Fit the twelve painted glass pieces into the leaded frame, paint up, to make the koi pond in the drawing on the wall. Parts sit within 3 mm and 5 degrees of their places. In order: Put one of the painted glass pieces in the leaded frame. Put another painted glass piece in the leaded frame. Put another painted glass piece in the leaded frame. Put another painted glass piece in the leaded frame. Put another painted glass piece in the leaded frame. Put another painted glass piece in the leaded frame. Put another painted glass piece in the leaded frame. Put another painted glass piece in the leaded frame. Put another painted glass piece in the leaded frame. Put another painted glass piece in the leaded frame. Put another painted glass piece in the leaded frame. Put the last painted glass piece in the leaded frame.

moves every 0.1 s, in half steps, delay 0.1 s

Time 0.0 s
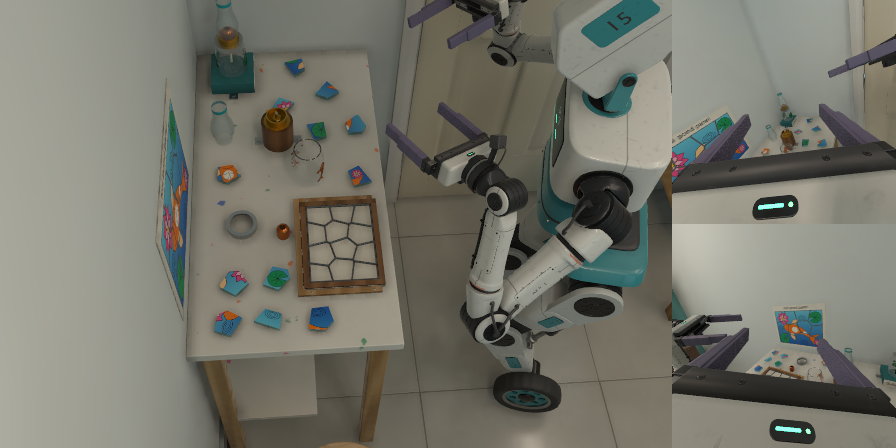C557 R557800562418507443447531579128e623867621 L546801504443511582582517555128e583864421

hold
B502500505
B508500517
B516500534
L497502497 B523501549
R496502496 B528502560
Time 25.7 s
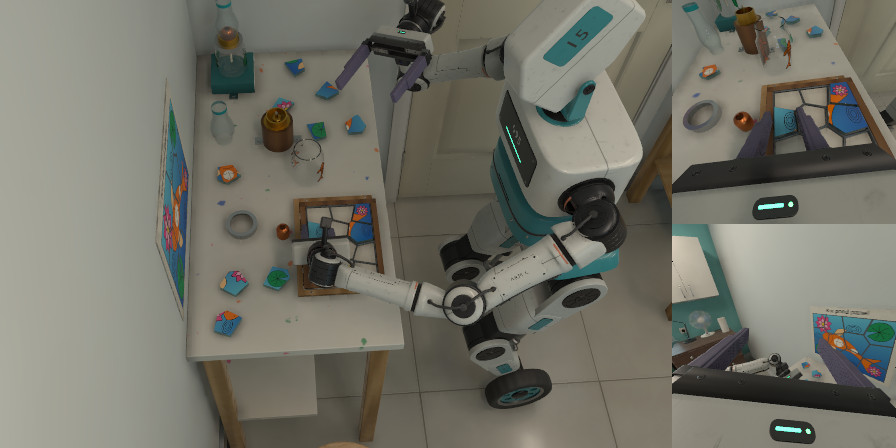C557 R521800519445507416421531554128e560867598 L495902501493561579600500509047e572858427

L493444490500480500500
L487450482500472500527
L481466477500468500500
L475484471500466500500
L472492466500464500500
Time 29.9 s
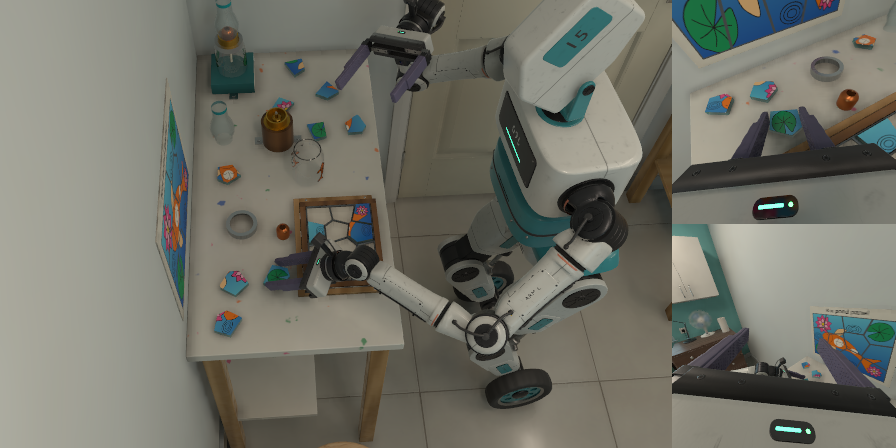C557 R521800519445507416421531554128e559867598 L469902470425562525531500595056e584867414

L509436517500522500500
L517444526500530500500
L521462539500534500500
L526476548500536500500
L531486555500536500500
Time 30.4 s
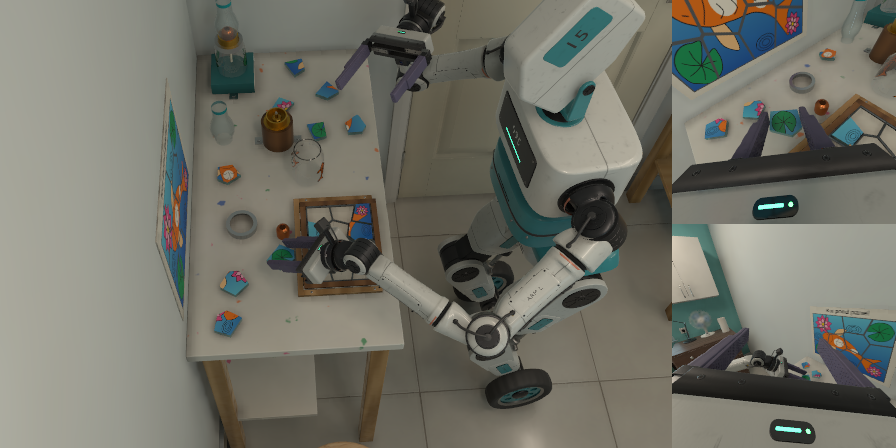C557 R521800519445507416421531554128e559867598 L473889477433562542553500585056e582859409

L535492559500536500500
L537496564501536499500
L537498566501536499500
L538500565500536500500
L538500565500534500500
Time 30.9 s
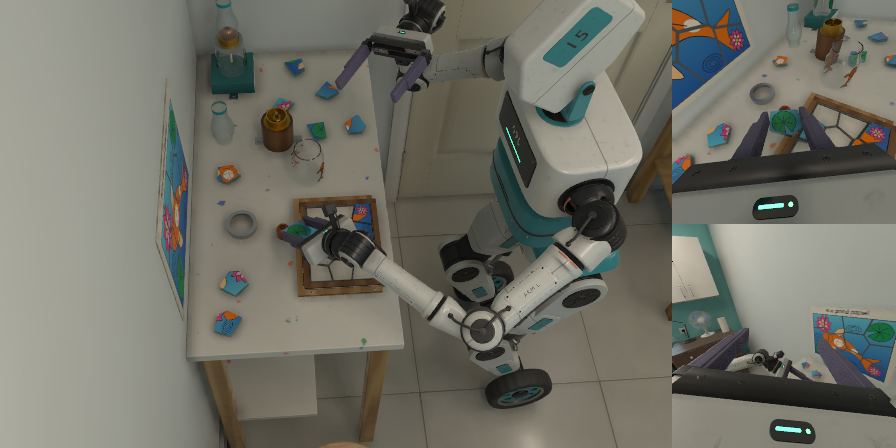C557 R521800519445507416421531554128e559867598 L483887494451562562579500562056e579857411

L537500564500534500500
L535502559500536500500
L532506554500536500500
L527510544500534500500
L523516537500534500500
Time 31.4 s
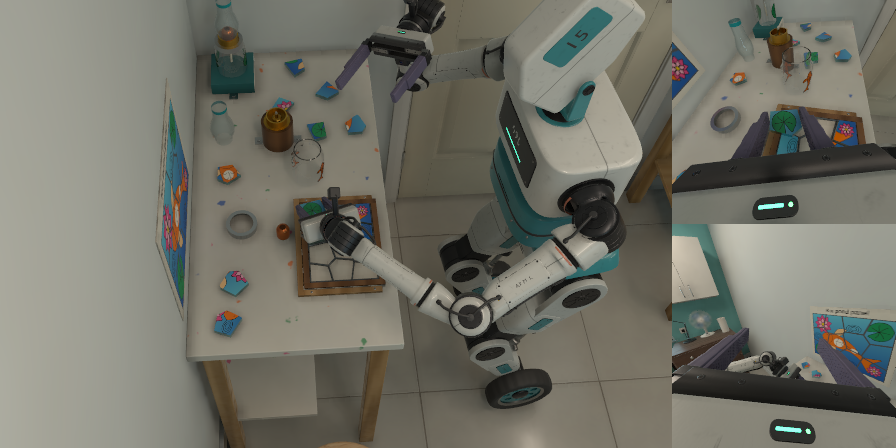C557 R521800519445507416421531554128e559867598 L493888510474562574595500533056e574857420

L518530528500530500500
L512544519500522500500
L506544508500512500500
L501532501
L500516500
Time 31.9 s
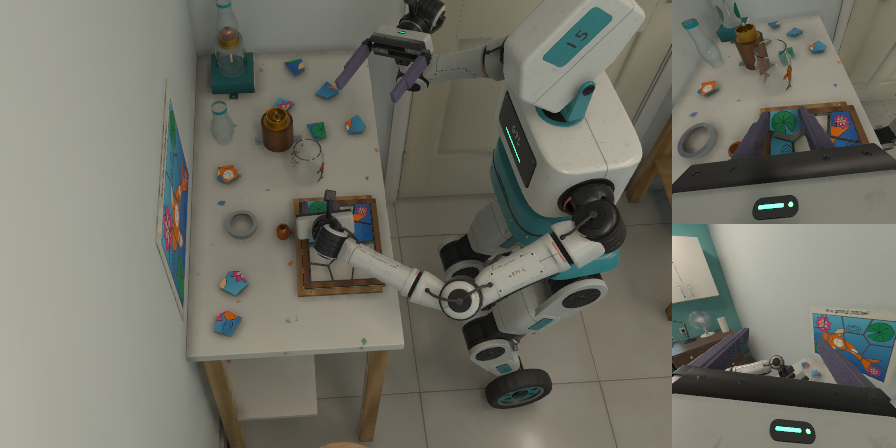C557 R521800519445507417422531554128e559867598 L496897515490561578599500513056e570858430

L500506500
hold
hold
L499506499
L499512499
L500514500
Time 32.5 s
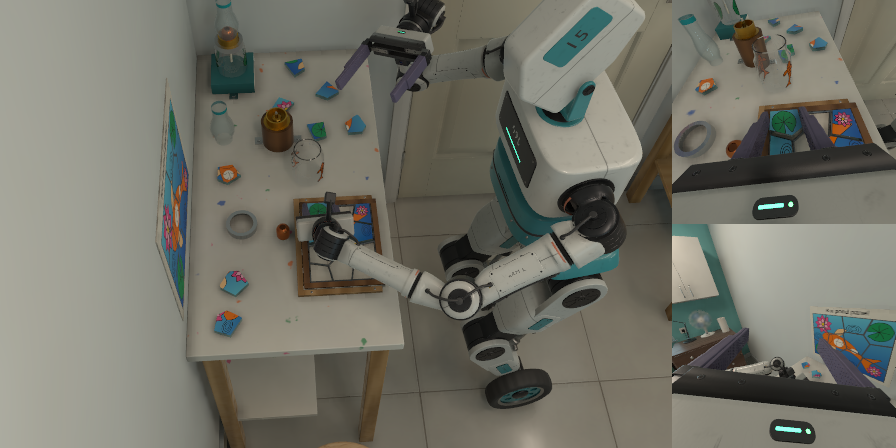C557 R521800519445507416421531554128e559867598 L496899515490562578599500513056e571859430

L500510500
L500508500
L500508500
hold
hold
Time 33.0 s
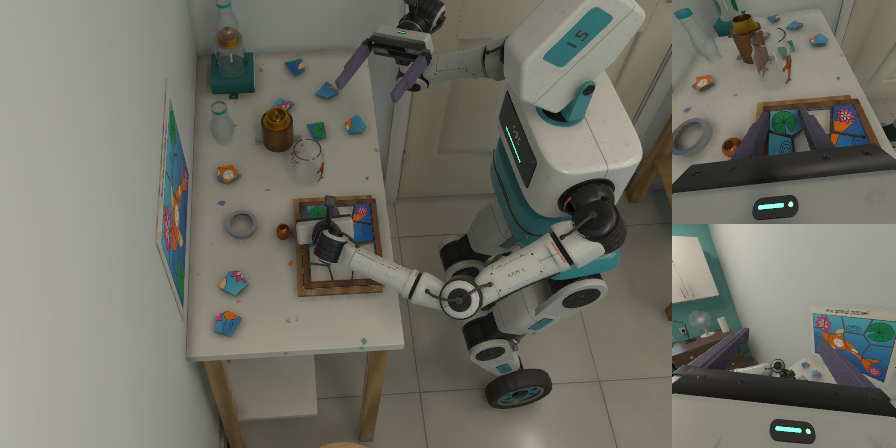C557 R521800519445507416421531554128e559867598 L496902515490562578599500513056e571860431

L500502500500500500510
L500502500500500500509
hold
hold
R499502501500500500460 L500496500
R498510511503500503460 L503480497
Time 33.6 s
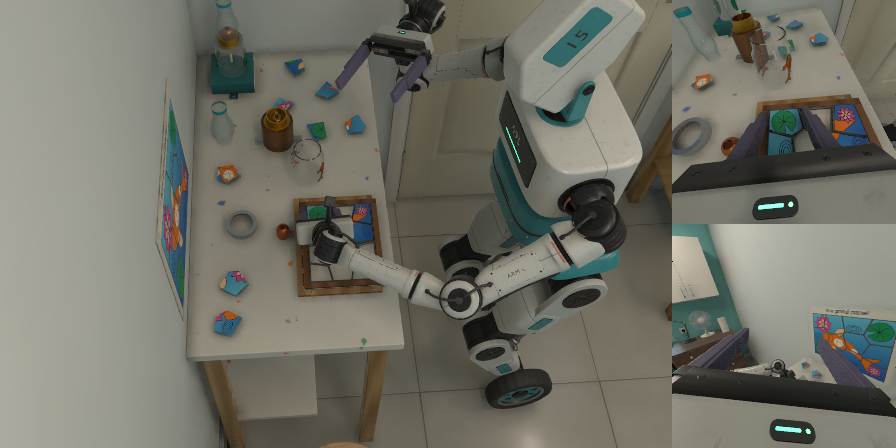C557 R521800519445507416421531554128e559867598 L496903515490562578599500513065e571860431

R495520523505502507460 L508462491500498500500
R490534543506504505460 L530452473499496501500
R486550563509506502500 L553450451497494500500
R480558577510510501500 L568456438499492499500
R477562584514516499500e563532529 L575464433501494499500
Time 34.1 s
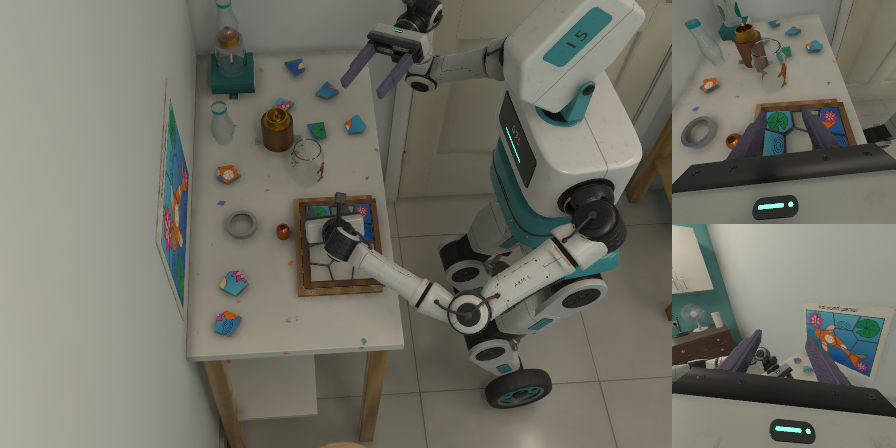C557 R519807528443509418422525557082e568873604 L502893509487563577599500516065e575859419

R474562587517520496500 L579470432501494499500
R474560590517524494500 L581474430
R475560592518526492500 L582478429500496497500
R475560592518526492500 L581480427500496497500
R476560594517526491500 L581482427499496499500
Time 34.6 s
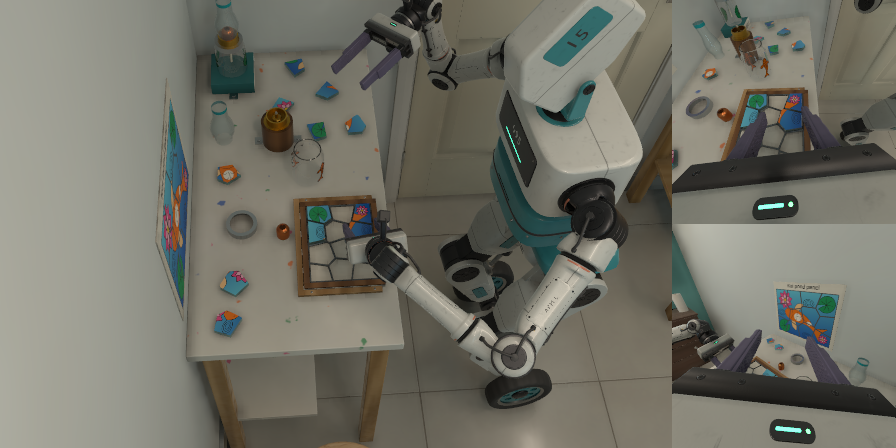C557 R513824553430521432435518574082e584879611 L523885490482563576597500523065e595858395

R477560593515524489500e539508514 L581484427499496499500
R478562594516524488500e534508510 L582484429501496499500
R478562591516524488500 L582488429501496499500
R480564590515524487500 L581492427499496499500
R481566591512524487500 L579494429499494499500
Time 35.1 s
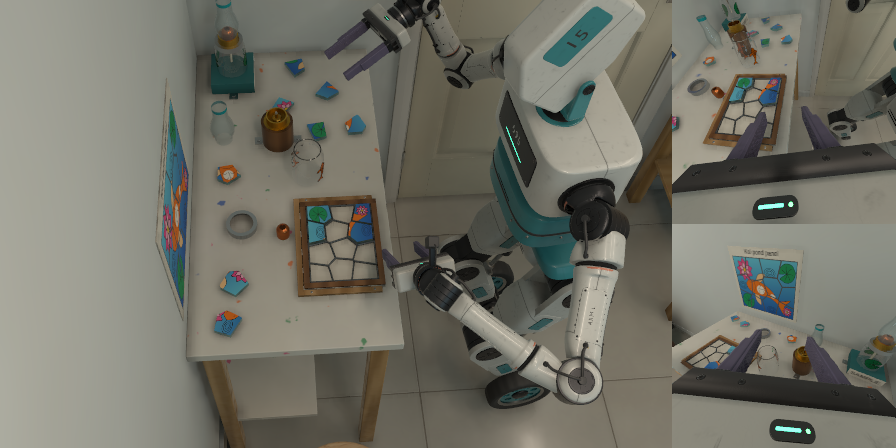C557 R507840578419537454455511588082e596882615 L545880470478563574596501528065e622847378

R484568588512524487500 L570500436500494497500
R485570584514524485500 L559508448500494497500
R485576581515526484500 L534520469
R488580578513526482500 L511526488
R489586571511524483500e521510492 L501518499
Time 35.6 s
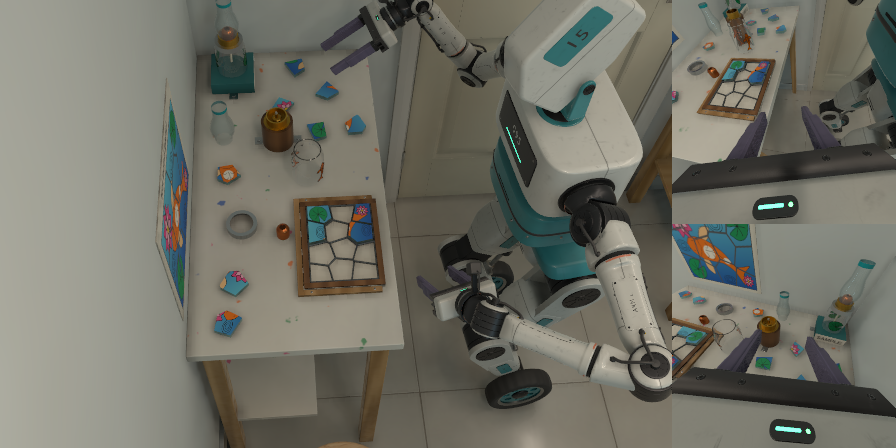C557 R502860602418552478477505597082e605883617 L562882455474565572594500533065e645823373

R491590563509522484500 L500508500500500500500
R494596551505520486500
R496596540502516489500
R498588523501510493500
R500574511503506497500
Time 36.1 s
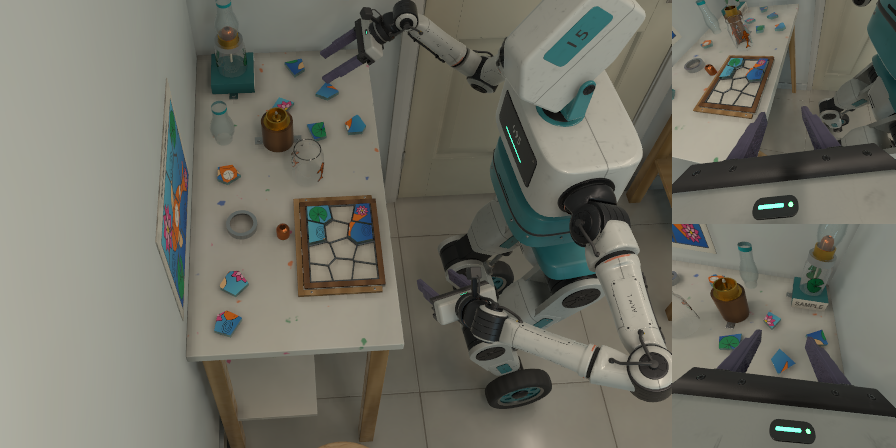C557 R500885618424564496496501600082e612886613 L562884455475564572594500533065e644824373

R502554504
R500536500
R500518500
hold
hold
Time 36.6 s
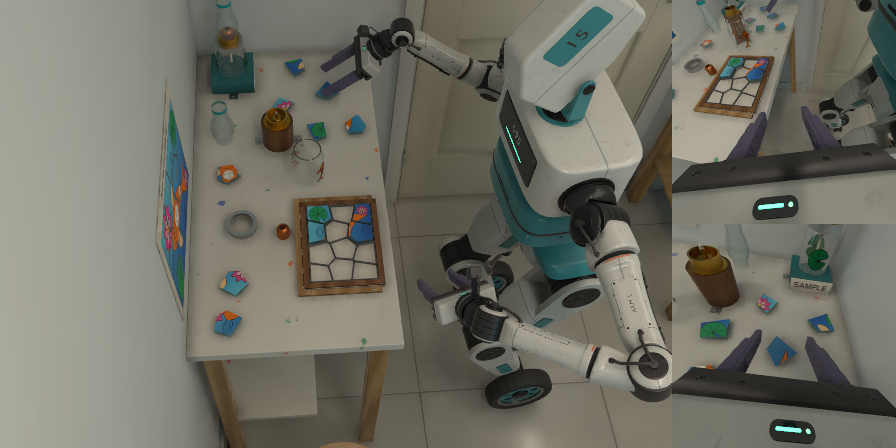C557 R500898620424566499498499600082e617889609 L562884455475564572594500533065e644824373

hold
hold
R500514500
R503528500
R503532500
R501526501e505508486
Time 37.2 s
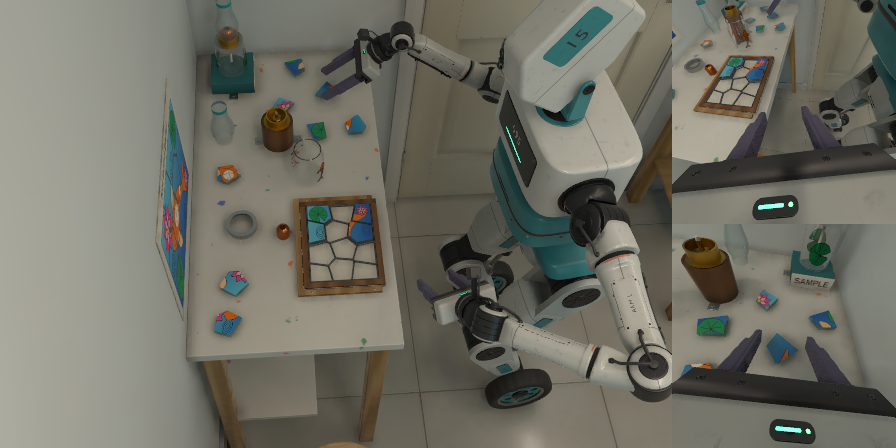C557 R500902620424565499498499600082e618890608 L562884455475564572594500533065e644824373

R500516500
R500506500
hold
hold
R500500500499500499460
R500500500499500499460
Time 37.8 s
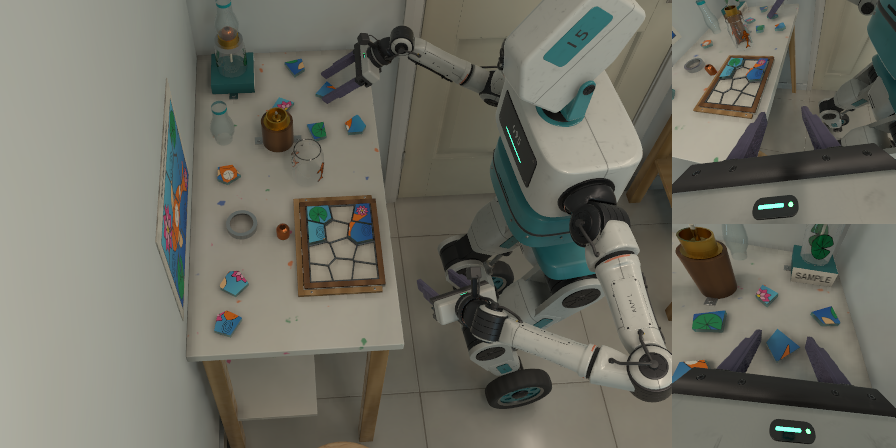C557 R501905620424565499498499600082e619891606 L562884455475564572594500533065e644824373

R500500500500500500460
R500500500
R500500500500500500460
R500500500500500500460
R500496500500500500490
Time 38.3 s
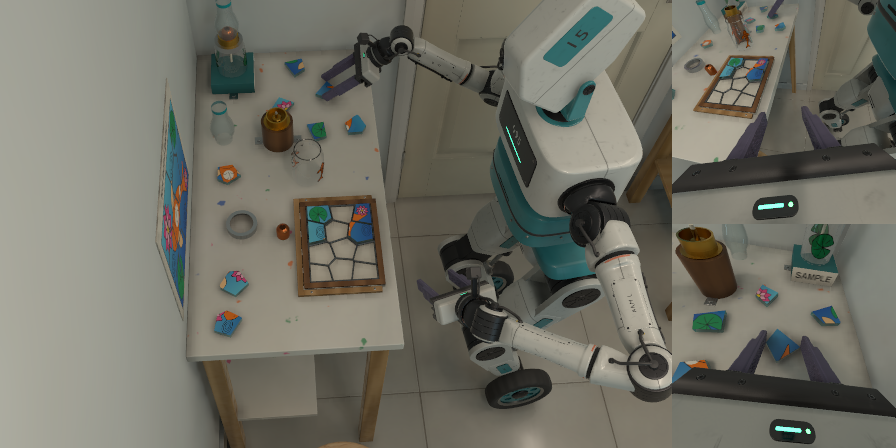C557 R501905620425566499498500600064e619891606 L562884455475564572594500533065e644824373

R500480500500500500490
R500456500500500500490
R496428499500502500500
R491408495500504500500
R483398489500508500500
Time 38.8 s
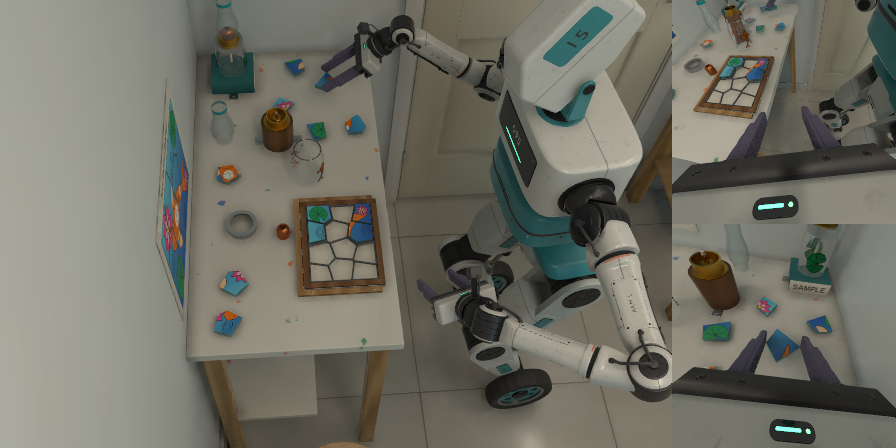C557 R500893619425566500499500600064e615889609 L562884455475564572594500533065e644824373

R472400480500514500500
R459414465500520500500e404472510
R447430448500524500500e400462508
R441450432499526501500e409446519
R444472422499526501500e414440516
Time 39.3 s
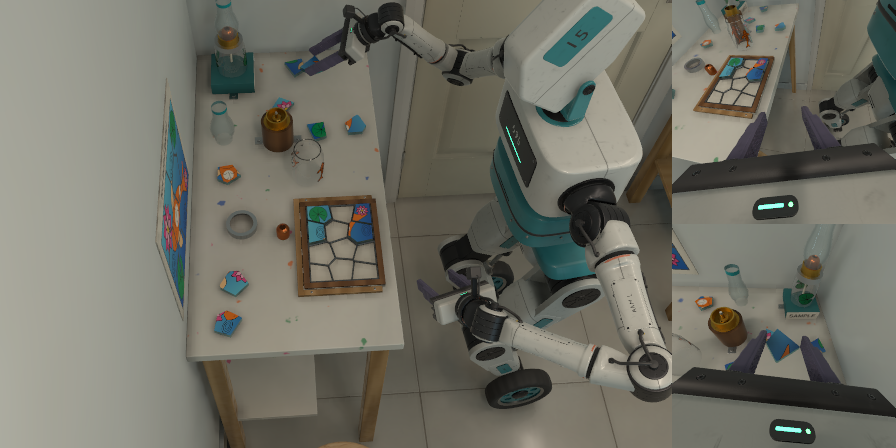C557 R489870610426566513517500599064e593880615 L562884455475564572594500533065e644824373

R455488410499524501500e418448498
R463496401499522501500e417454478
R474500395499518501500e418450471
R487502393499518501500e419442466
R498502392499518499500e423444456
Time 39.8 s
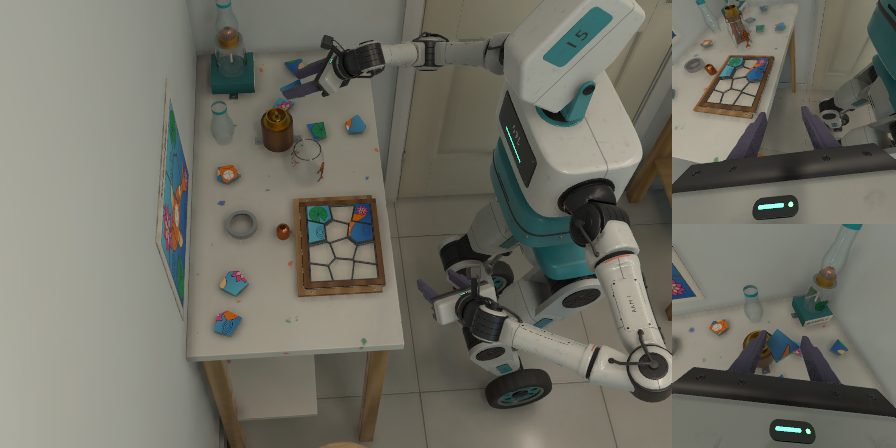C557 R479867584430565530539500592064e569865614 L562884455475564572594500533065e644824373

R507500398499516499500e428448442
R515500410499514499500e444462443
R518500421497512500500e453454454
R521500424497510500500e451416468
R527500424500510500500e449384467
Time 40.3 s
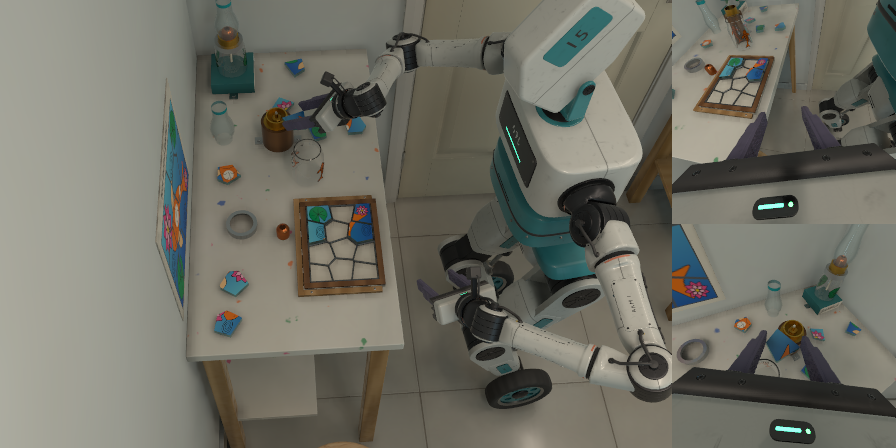C557 R482867559435565539552501585064e551852600 L562884455475564572594500533065e644824373

R534502425500512497500e456380451
R542502422497516497500e463386425
R550502416499518499500e473398405 Le500502500
R559500413499518499500e484416390
R566502414499520499500e497428385
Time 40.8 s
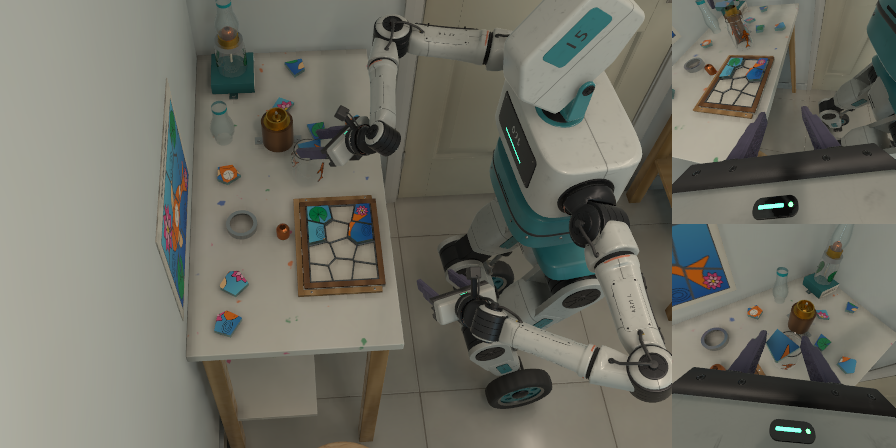C557 R493868537441565549564500577064e540822582 L562884455475564572594500533065e644824373

R568518421499522499500e507450386
R564542431499522499500e511486396
R553566445499518499500e512510413
R538590464499512499500e513516430 L500498500
R522596479e513510444
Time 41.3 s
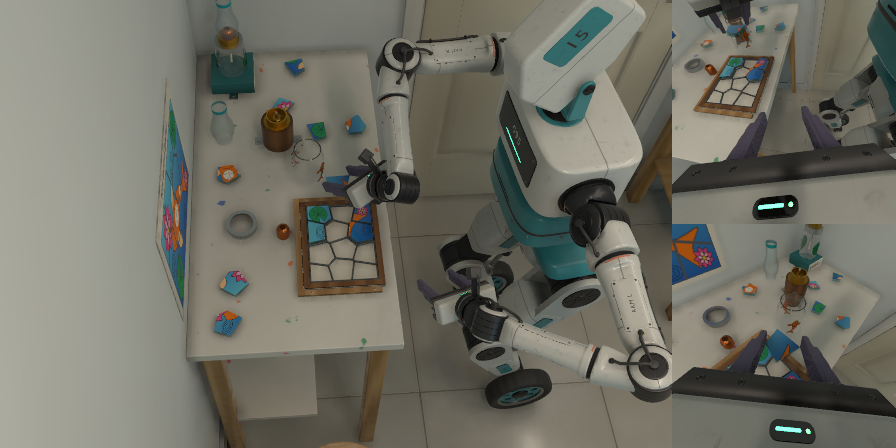C557 R509879519452565559577500564064e541812553 L562884455475564572594500533065e644824373

R511588491499502499500e511514459
R504570496e506522476
R501550499
R500530500
hold
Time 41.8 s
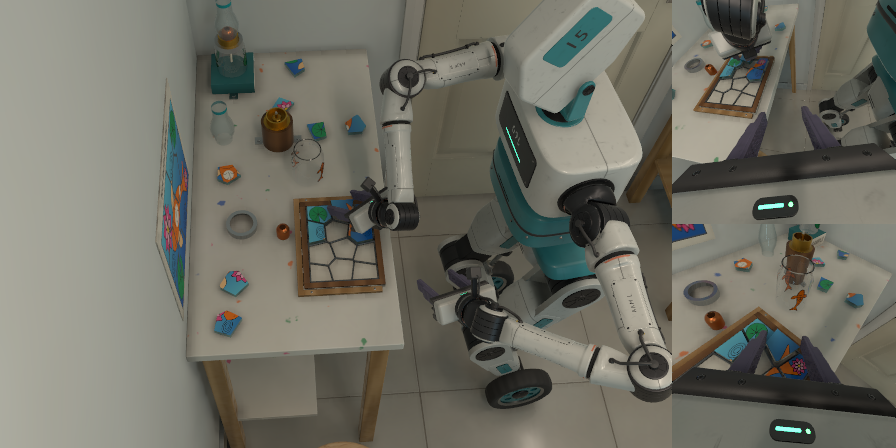C557 R511898517453566559578500562064e543818543 L562884455475564572594500533065e645824373

hold
hold
hold
R500506500
R501512499500502500500
R501512499
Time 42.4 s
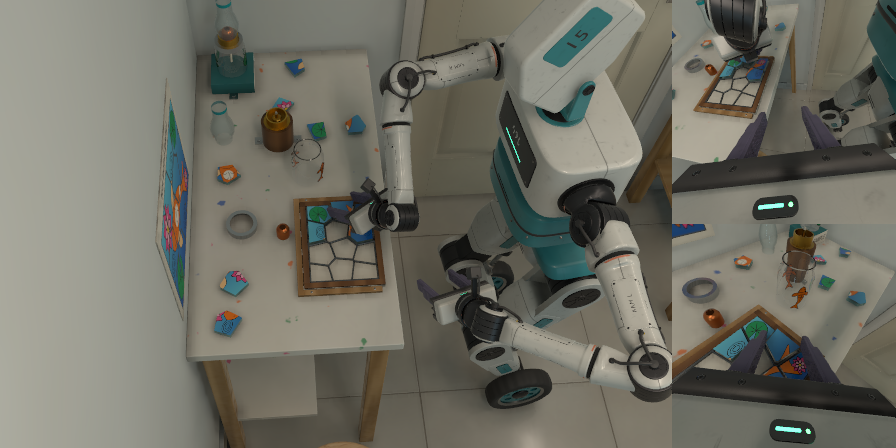C557 R511899517453566559578500562064e543819543 L562884455475564572594500533065e645824373

R500510500
R500508500
R500504500
hold
hold
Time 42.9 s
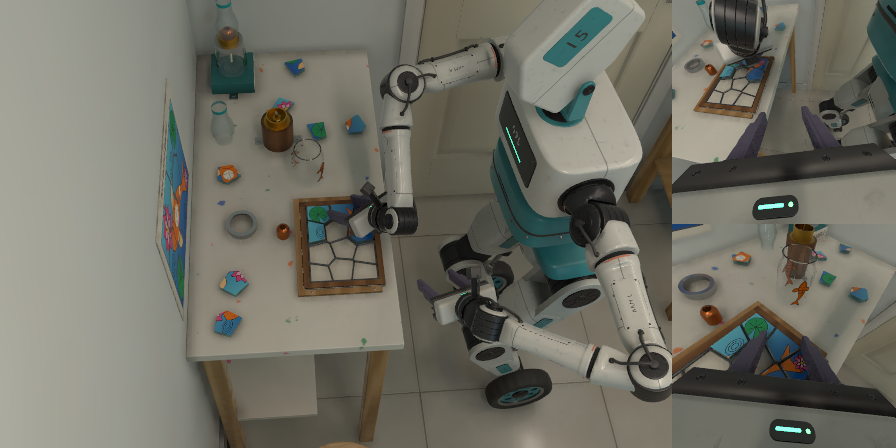C557 R511902517454566559579500562064e543821542 L562884455475564572594500533065e645824373

R500500500500500500510
R500500500500500500509
hold
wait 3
R500490500
R500472500
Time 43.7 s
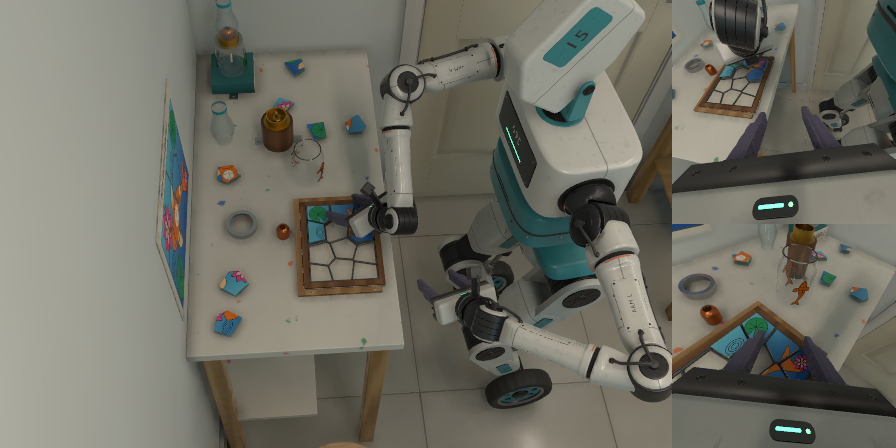C557 R511902517454566559579500562073e543821542 L562884455475564572594500533065e645824373

R502448504
R500424511500502500500
R501414525499504499497e503420527
R506414544497506497500e507404539
R508426565497508497500e509410555
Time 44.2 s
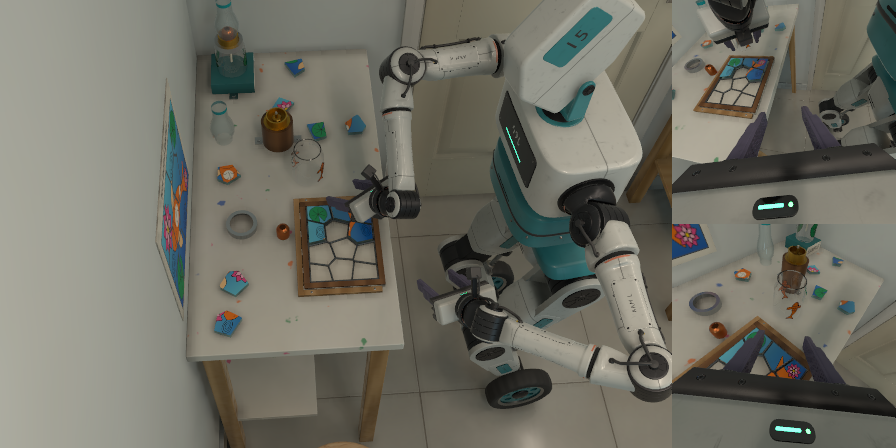C557 R511886519454566559579500561073e543808547 L562884455475564572594500533065e644824373

R509448585497510497500e510426572
R512468599498510496500e506448585
R514486603497510494500e504470593
R513496604497510497500
R511500606497508497500
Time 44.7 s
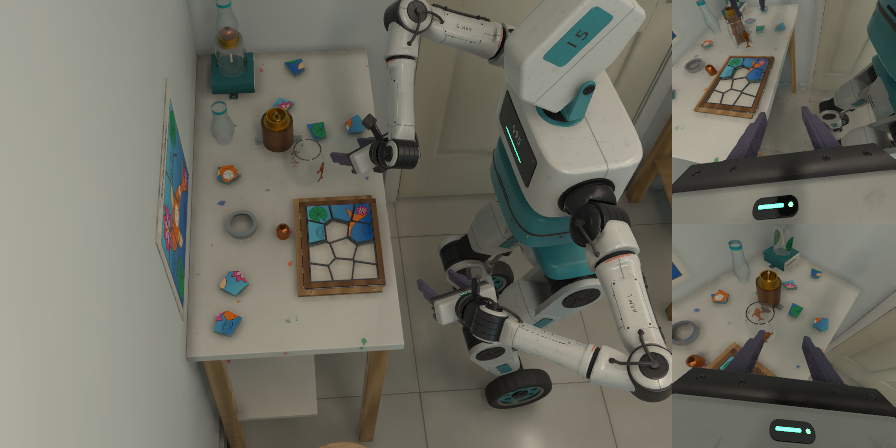C557 R514873542460570560583500555070e545791568 L562884455475564572594500533065e644824373

R511502606497508497500
R514506606497508497500
R514514603497508497500e525516599
R512526599497508497500e528524594
R511544592497510497500e524528577
